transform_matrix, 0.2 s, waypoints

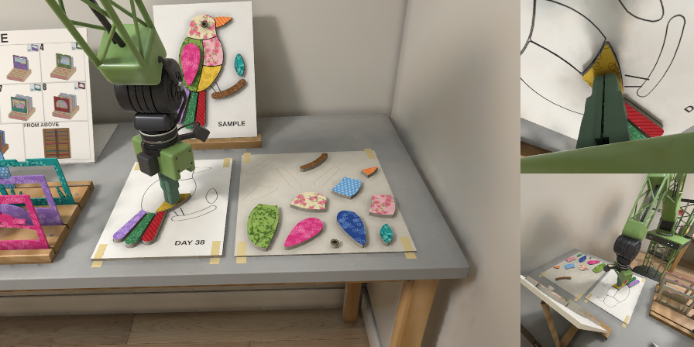R 898 184 4, 0 0 -100, -32 -95 0, 0. Camera 358 -220 503, 77 31 -56, 35 -94 -4
matrix: 0.946 -0.324 -0.001 0.898 -0.324 -0.946 -0.001 0.184 -0.001 0.001 -1.000 0.004; gripper: 0.000

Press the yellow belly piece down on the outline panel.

matrix: 0.946 -0.324 -0.004 0.898 -0.324 -0.946 -0.002 0.184 -0.003 0.003 -1.000 0.003
